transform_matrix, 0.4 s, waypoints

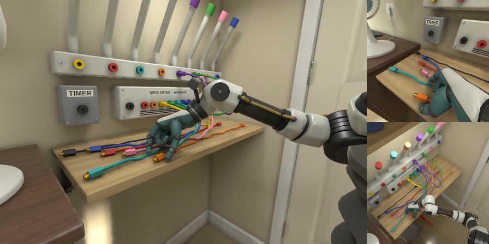R 501 -276 799, 9 53 -85, 99 -12 3, 33, tips 15 14 124, 15 81 125, 6 44 74, -9 40 66, -22 39 60. Base. Camera 258 113 979, 40 -90 -20, -91 -41 3
matrix: 0.085 0.992 0.090 0.501 0.842 -0.120 0.525 -0.276 0.532 0.031 -0.846 0.799; gripper: 0.033; thumb: 0.015 0.014 0.124; index: 0.015 0.081 0.125; middle: 0.006 0.044 0.074; ring: -0.009 0.040 0.066; little: -0.022 0.039 0.060
base: 0.000 0.000 0.000

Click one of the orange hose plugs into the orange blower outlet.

matrix: 0.089 0.992 0.087 0.499 0.843 -0.121 0.524 -0.275 0.530 0.027 -0.847 0.809; gripper: 0.034; index: 0.014 0.082 0.125; little: -0.021 0.039 0.060
